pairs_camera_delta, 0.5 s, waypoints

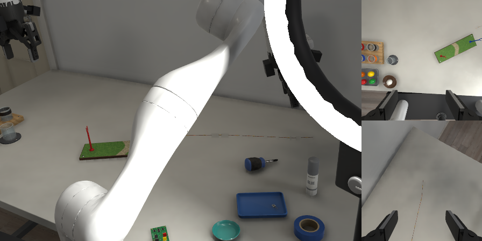R 304 -67 1147, 29 84 46, 0 48 -88, 85. L -425 -173 1108, 9 87 48, 89 15 -44, 85. Camera 656, -9 -87 -48

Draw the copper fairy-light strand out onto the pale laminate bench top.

done
